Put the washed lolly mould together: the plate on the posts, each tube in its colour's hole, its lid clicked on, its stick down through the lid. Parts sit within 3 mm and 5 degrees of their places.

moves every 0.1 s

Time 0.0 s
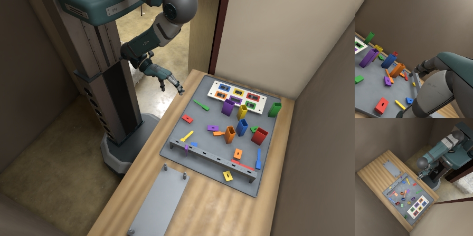C554 R492668409540588476570453446096t515488623i521606624m504606625e500572399

hold
B500500502
B500500506
B500500513
B500500520
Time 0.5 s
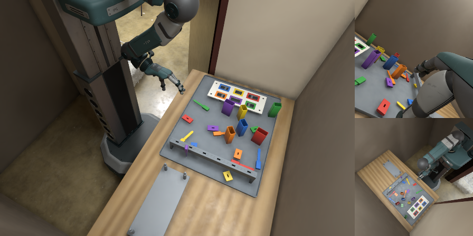C554 R493668411541588477571453448096t515488623i521606624m504606625e501572400

B500500526
B500500532
B500500538
B500500544
R500500501 B500500549
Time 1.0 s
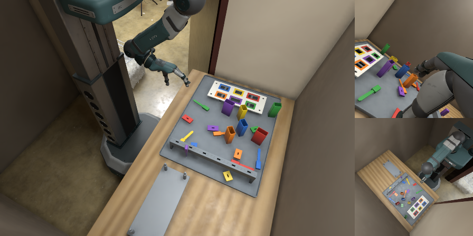C554 R499668421544588482578453458096t515488623i521606624m504606625e507572410

B500500555
B500500560
B500500564
B500500569
B500500573
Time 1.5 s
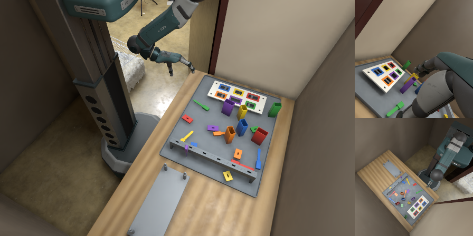C554 R504668440547588493585453477096t515488623i521606624m504606625e515572431

B500500576
B500500579
B500500582
B500500584
B500500586
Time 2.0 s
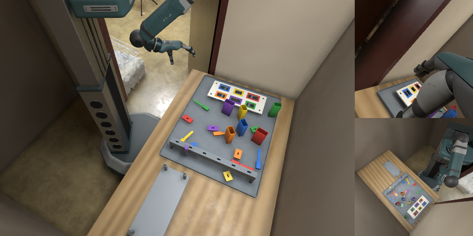C554 R505668466547588507588453503096t515488623i521606624m504606625e518572460

B500500587
B500500588
R500500501 B500500588
B500500589
R500500500500500500500 B500500588
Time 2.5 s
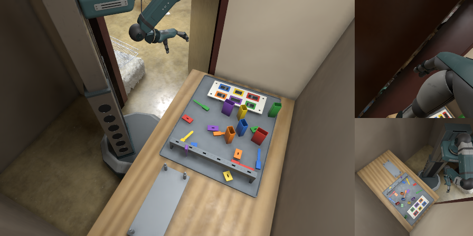C554 R497668492542588522583453531096t515488623i521606624m504606625e511572491

B500500587
B500500585
B500500583
B500500580
B500500577
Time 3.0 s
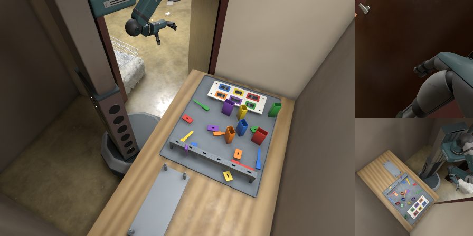C554 R482668514533588533569453555096t515488623i521606624m504606625e496572517

B500500574
B500500570
B500500566
B500500561
B500500556
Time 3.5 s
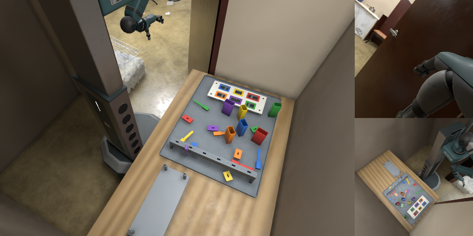C554 R466668527524588540554453570096t515488623i521606624m504606625e478572534

B500500551
B500500545
B500500540
B500500534
B500500527
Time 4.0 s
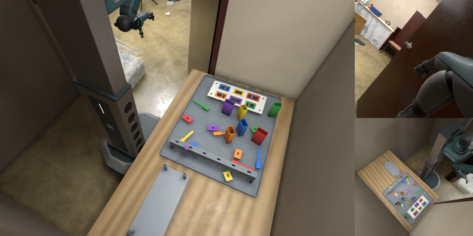C554 R455668533518588543543453577096t515488623i521606624m504606625e465572542

B500500521
R501500500 B500500515
B500500508
B498500502
B491500500
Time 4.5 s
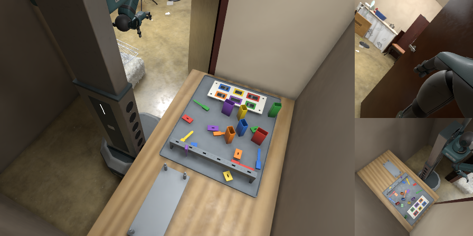C554 R452668534517588544540453579096t515488623i521606624m504606625e460572544

B481500500
B469500500
B459500500
B450500500
B443500500
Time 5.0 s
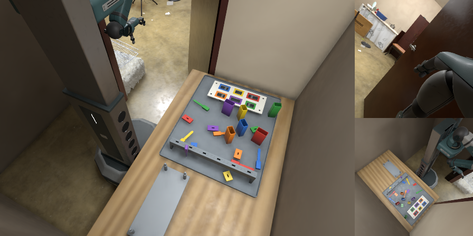C554 R443668516517588544540453579096t515488623i521606624m504606625e453572528

B437500500
B433500500
B430500501
B430500501
B433500501
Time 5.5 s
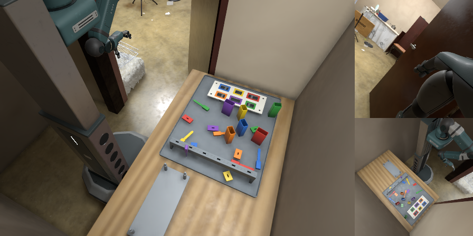C554 R427668484517588544540453579096t515488623i521606624m504606625e437572497

B436500500
B442500500
B448500500
B457500501
B467500501
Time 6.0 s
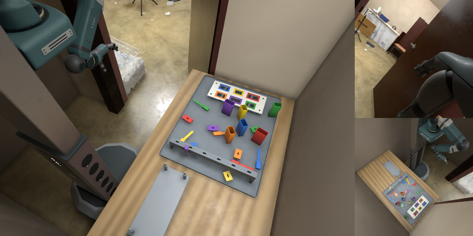C554 R414668460517588544540453579096t515488623i521606624m504606625e424572471

R501500501 B478500500
B489500500
B497500497
B500500489
B501500478
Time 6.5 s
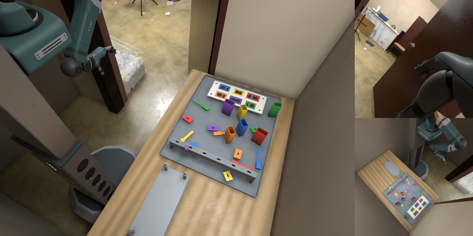C554 R414668456517588544542453578096t515488623i521606624m504606625e422572465

R501500499500500500500 B501500468
B500500458
B500500449
B500500442
B500500435
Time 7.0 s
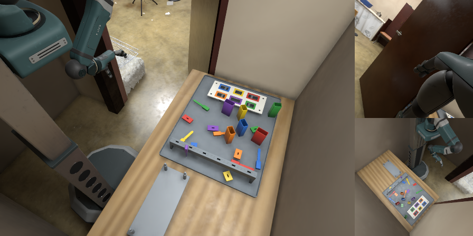C554 R427668448525588540555453569096t515488623i521606624m504606625e436572458

B500500428
B500500423
B500500420
B500500418
B500500416
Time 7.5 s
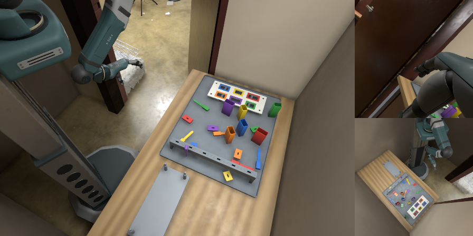C554 R446668432535588531572453551096t515488623i521606624m504606625e456572439

B500500417
B500500418
B500500421
B500500425
B500500431
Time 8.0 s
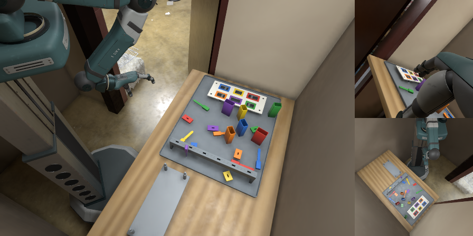C554 R459668411543588520584453528096t515488623i521606624m504606625e471572414

B500500438
B500500445
B500500454
B500500463
B500500473
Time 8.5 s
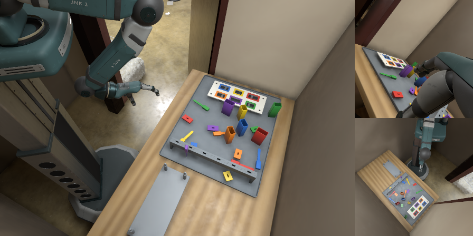C554 R464668397545588512587453513096t515488623i521606624m504606625e477572396

B500500482
R500500501
hold
hold
hold
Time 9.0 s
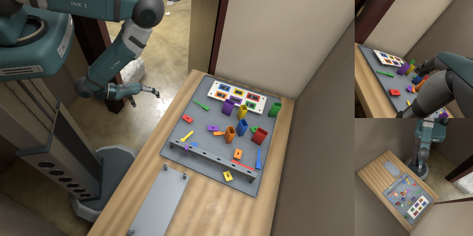C554 R464668395546588511588453512096t515488623i521606624m504606625e477572394

hold
Rm500499500
Ri498500500m500485500
Ri496500500m500453485
Ri495500500m501445465
Rm502458453
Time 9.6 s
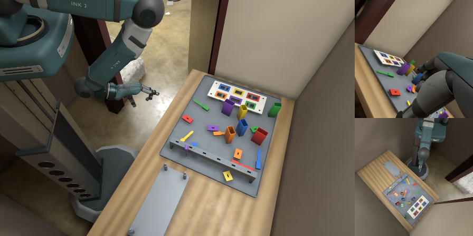C554 R464668395546588511588453512076t515488623i517605624m505553601e477572394

Ri498500500m502482464
hold
hold
hold
R513495505498498501500
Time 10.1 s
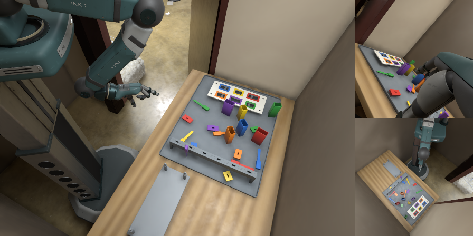C554 R465668395545588511588453512072t515488623i516605624m506543575e477572394

R528489510496496502500t500505501i500495501
R546484518492493503500t500511501i500489501
R559483524489491504500t500515501i500487501
R568482528485488504500t500513500i500487500
R571482529482486504500t500512500i500487500
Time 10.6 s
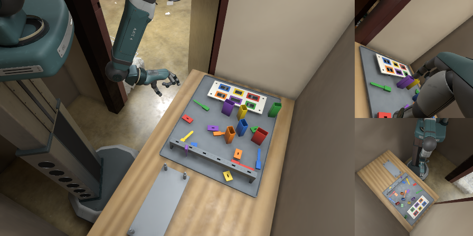C554 R493660406539592500586463534047t515504624i516589625m506543575e478542399

R572482529480484503500t500513500i500487500
R571483530478483502500t500506500i500495500m500500499
R570485530478482500500t501518499i501485499m500500497
R571486530478481498500t500503500i500497500m500501500
R570487530479481496500t499502500i499499500m500500501
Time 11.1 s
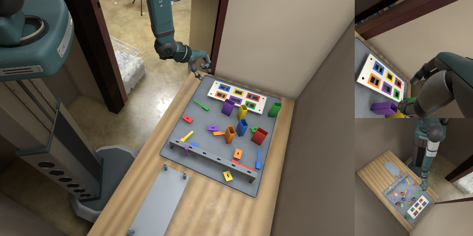C554 R531652420543587477569485571025t516519624i516574625m506544573e472523402

R569488530481482494500
R567490529483485494500t500499500
R563492527486487494500
R551496522490491495500
R536500515495494496500
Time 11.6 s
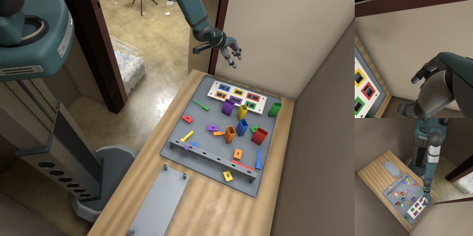C554 R564647432557575467550500587028t515517624i515577625m506543574e474532406

R518502508498498498500
hold
hold
hold
hold
hold
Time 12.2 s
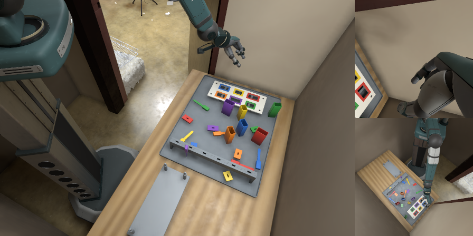C554 R567647433558574467549500587028t515517624i515577625m506543574e474536406

hold
R500503500e500503500
R500509500e500509500
R500516500e500516500
R500521500e500521500
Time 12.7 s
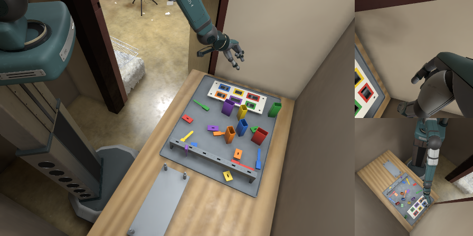C554 R567652433558575467549500587028t515517624i515577625m506543574e474539406

R500526500e500525500
R500527500e501526500
R500523500e500522500
R500519500e500520500
R500521500e500522500
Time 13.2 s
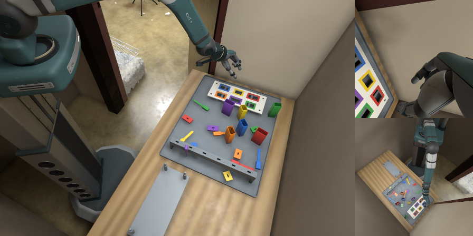C554 R567665433558574467549500587028t515517624i515577625m506543574e475552406

R500522500e500522500
R500521500e500520500
R500518500e500518500
R500517500e499517500
R500519500e500520500
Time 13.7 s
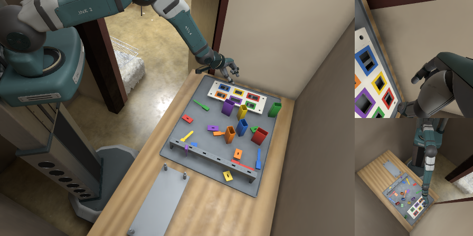C554 R567675433558574467549500587028t515517624i515577625m506543574e475563406

R500520500e500520500
R500520500e500520500
R500519500e500519500
R500518500e500518500
R500514500e499514500
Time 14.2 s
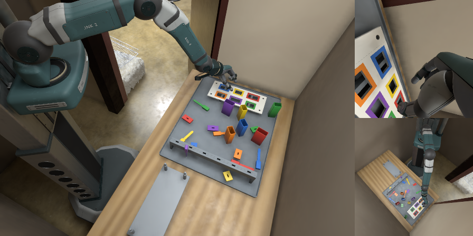C554 R567685433558575467549500587028t515517624i515577625m506543574e475573406

R500509500e499510500
hold
R499500500
hold
hold
hold
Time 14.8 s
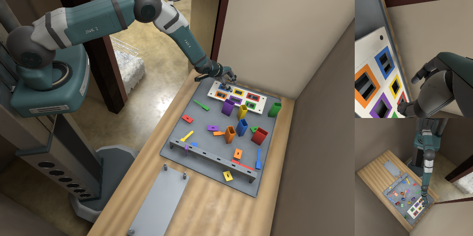C554 R567687433558575467549500587028t515517624i515577625m506543574e474575406

R500510499
R500519499
R500522499
R500518500
R499511500
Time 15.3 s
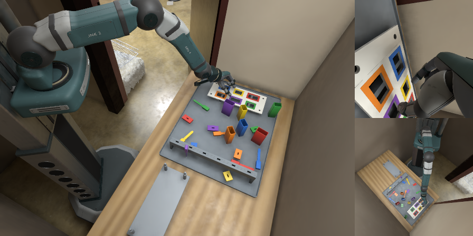C554 R567694433558575467549500587028t515517624i515577625m506543574e475582406

hold
hold
R500501500
R500503500
R500505500
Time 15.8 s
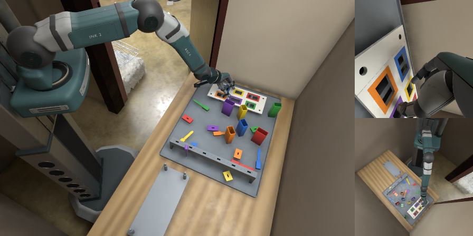C554 R567696433558574467549500587028t515517624i515577625m506543574e476583407

R500506500
R500506500
R500505500
R500506500
R500509500
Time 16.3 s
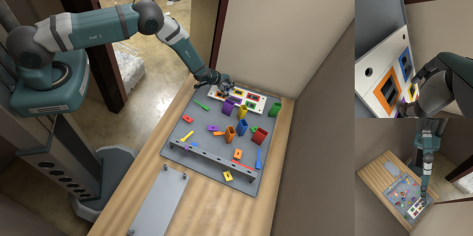C554 R567698433559574467549500587028t513517624i514577625m506543574e476585407

R500500500t502499500
hold
Rt503500500
hold
hold
hold
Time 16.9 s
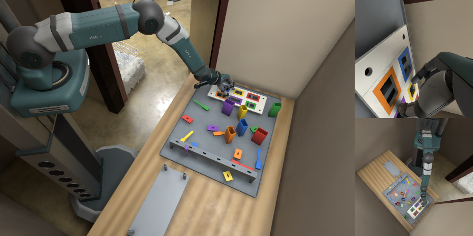C554 R567698433558574467549500587029t514517624i515577625m506543574e476585407

R502499499t503500500
R505497498t503500501
R510498495500501499500
R514500494500501499500t500500501
R515504493500501500500t498500500
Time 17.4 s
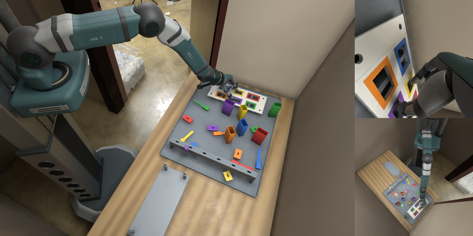C554 R572697431558574466550500586029t517516625i515577625m506543574e476587405

R512507494500501500500
R508508496500501500500
R504507498t499506499i500495500
R502504499
Rt500505500i500495500
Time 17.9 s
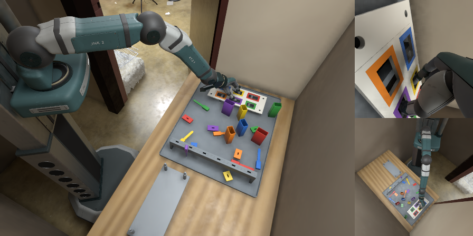C554 R574701429557574465551501586022t515521624i515573625m506543574e477593404

Rt500504500i500495500
hold
Rt500504500i500495500
Rt500504500i500495500
Rt500501500i500499500
Rt501505499i501495499m500500499
Rt501509498i501491498m500500497
R500498500t501512497i501489497
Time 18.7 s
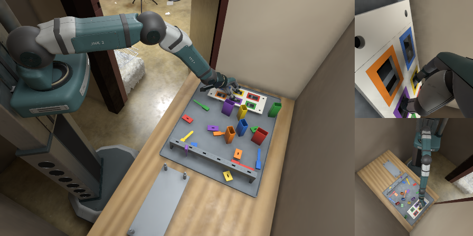C554 R575701429558574465551500586016t515525624i515568625m506544573e477593404

R500489500m500500497
R500477500t501512497i502488497m500500497
R499463499m500500497
R499453497m500500497
R495447485500502500500
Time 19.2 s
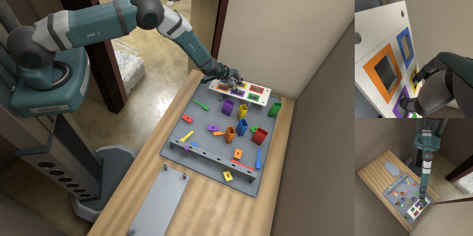C554 R574684428558574465551500586015t515526624i516568625m506544568e476579404

R489448470500504500500m500500497
R482459454500506500500
R478472442500508501500m500500497
R476483436500510501500
R475489434500511501500
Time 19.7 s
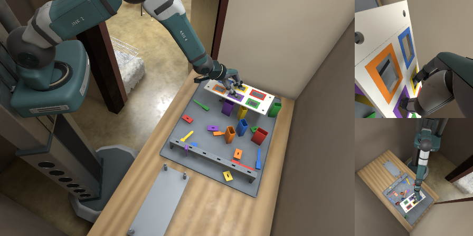C554 R563667403553574458562500578015t515526624i516568625m507544564e471555393

R475494432501512502500m500501498
R475498431502514503500
R476501431504516505500
R476502431506518506500
R477503431507519506500
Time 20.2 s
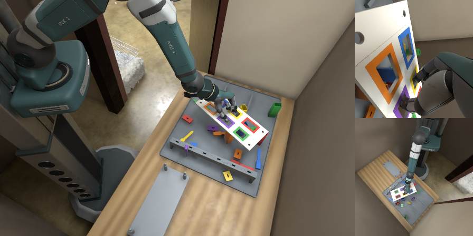C554 R549667369535581452581500559016t515526624i516568625m507545563e467546378

R477505432508521506500
R477507434510522506500
R478507436510522505500
R479507438510522504500
R479507440510522503500
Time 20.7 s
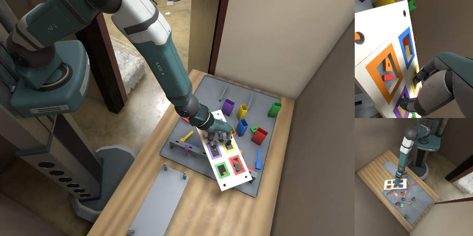C554 R536671337510591459597500523016t515526624i516568625m507545563e464544361

R479508442510522502500
R479509443509522501500
R479510443509522500500
R479510443509522500500
R478511441508522499500
